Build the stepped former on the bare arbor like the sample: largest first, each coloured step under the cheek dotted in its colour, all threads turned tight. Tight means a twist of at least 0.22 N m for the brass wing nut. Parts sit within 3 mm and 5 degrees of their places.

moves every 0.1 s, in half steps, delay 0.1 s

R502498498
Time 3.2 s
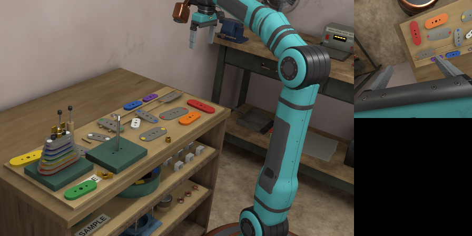C528 R538632651500600500435500424110

hold
R500500500
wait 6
R502496496
hold
hold
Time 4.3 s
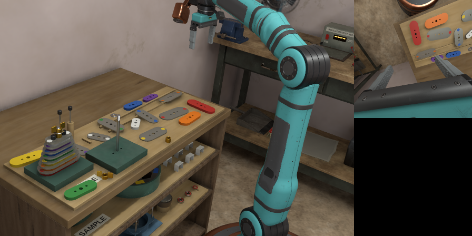C528 R537632652500600500435500424110

R502478496
R500468496500500500460
R500488490500500500460
R499526486500498500460
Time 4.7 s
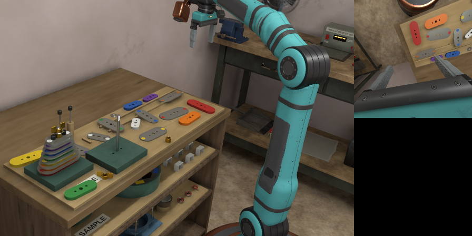C528 R538630651500600500435500424100

R499576478500498500478
R499612476
R499634474500498500500
R501642474
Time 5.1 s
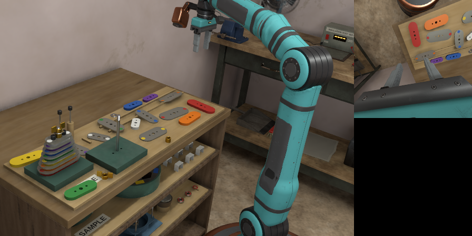C528 R537638649500600500435500424056

R499644474
R499642474500498500500
R499632474
R501616478502496502500
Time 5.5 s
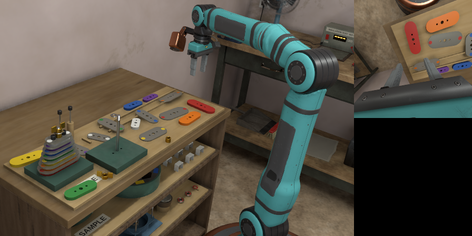C528 R537662645500600499436500423056

R501592482
R501568486
R500540490500500500500
hold
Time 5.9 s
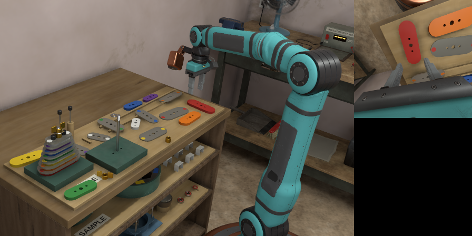C528 R537679642500600500437500422056

hold
hold
hold
R502512498
R502526498
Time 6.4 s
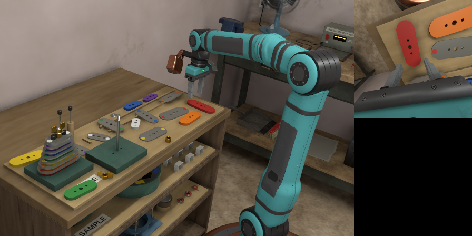C528 R537682642500600500437500422056

R502542498
R502548498
R502540498
R502530498
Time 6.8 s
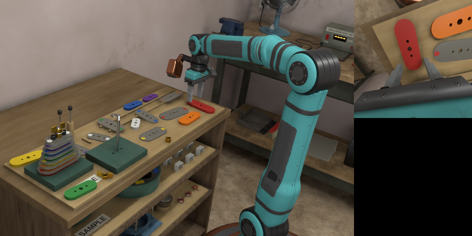C528 R537687642500600500437500422056

R502516496
hold
hold
R502498498500498500483
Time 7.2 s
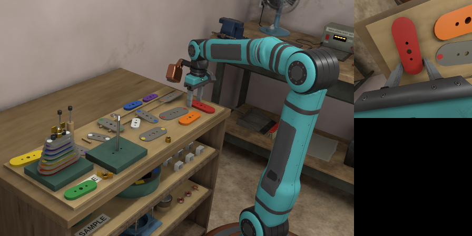C528 R537691641500600500437500422056

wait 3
R500498498500500500491
hold
hold
R496480492500504500500
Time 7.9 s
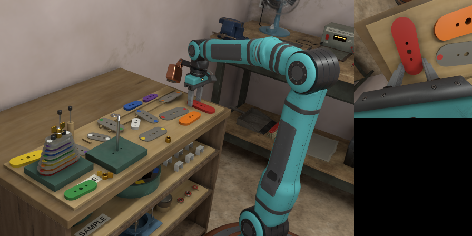C528 R537692641500600500438500422047

R487462479500510500500
R466446450500522500500
R444442421500534500500
R427442395500546500500
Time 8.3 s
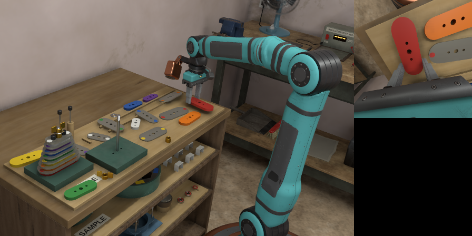C528 R534686637500600500432500426047

R416442380500552500500
R412440372500556502500
R407440368500556502500
R407438368500558502500
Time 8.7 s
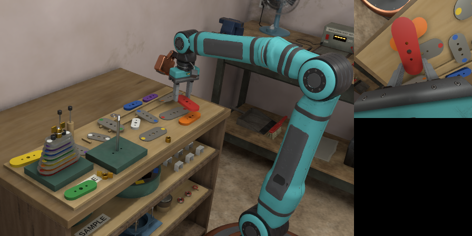C528 R520677619501600501414501449047

R407438368498558500500
R408440370498558500500
R408440370498558502500
R409440368498558502500
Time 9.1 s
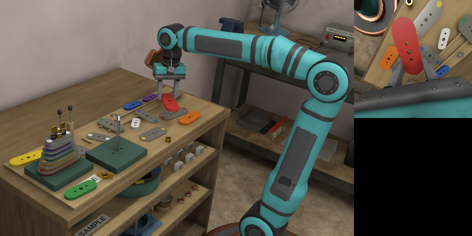C528 R505667598501600501402501478047

R409438368498558502500
R409438368498558500500
R408438370498558500500
R405442368498558500500
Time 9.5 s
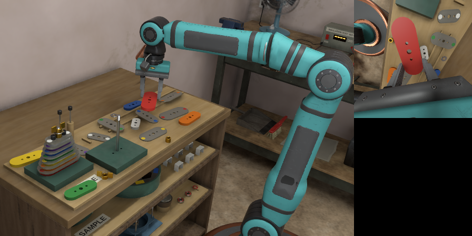C528 R491658577500600501401500511047

R407446368498556500500
R412460372498554500500
R416474382498552502500
R431488403498544502500
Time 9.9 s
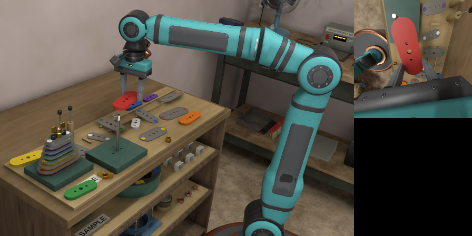C528 R476650557501600501409500541047

R448494426498532500500
R470496455498520500500
hold
hold
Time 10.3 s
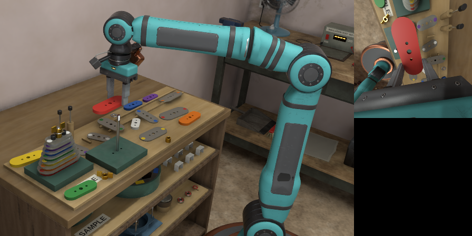C528 R467649545501600500418500557047

hold
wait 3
R504498502
R504498504
hold
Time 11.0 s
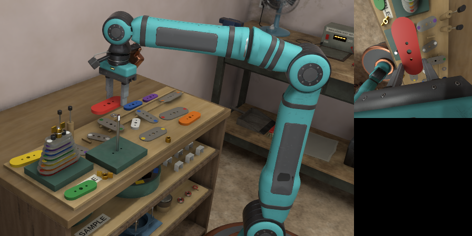C528 R467649545500600500418500557047

hold
hold
R518498491
R529498483
R543500474
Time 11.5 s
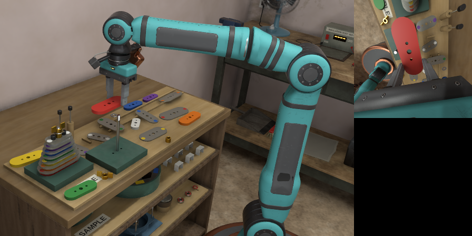C528 R467649545500600500418500557047

R545504472
R537510476
R527512485
R516508491500502500500
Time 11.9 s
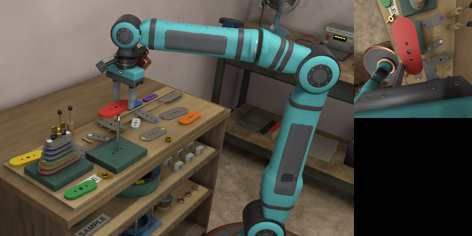C528 R473650541500600500418500557047

hold
hold
hold
R504502498
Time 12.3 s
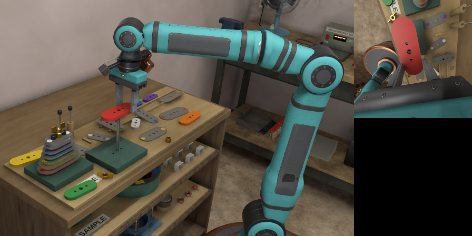C528 R475652540500600500419500558047

R506506498
R504510498
R502510500
hold
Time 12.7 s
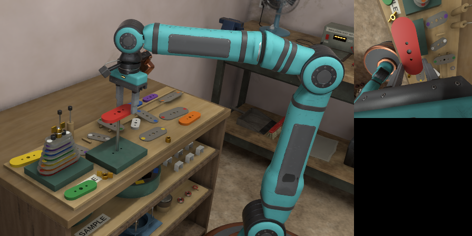C528 R475653539500600500419500558047

hold
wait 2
R504502502
R504508502
R504512500
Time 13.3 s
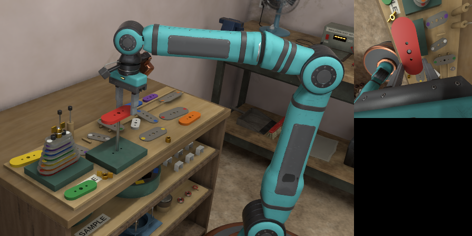C528 R475654539500600500419500558047

R502514500
R502514500
R502514500
hold
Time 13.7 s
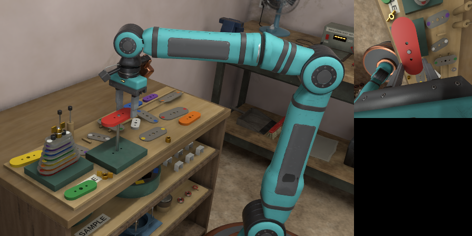C528 R475657539500600500419500558047

hold
hold
hold
R504518500
R504542500
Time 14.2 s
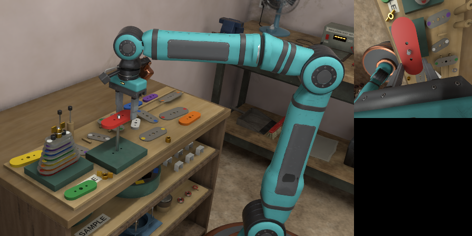C528 R475658539500600500419500558047

R504574500
R502596500
R502606500
R502604500
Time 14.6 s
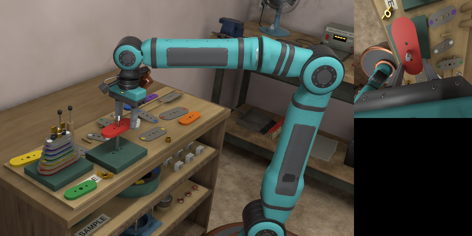C528 R475668539500600500419500558047

R502586500
R504564500
R504538500
R504518500500500500510
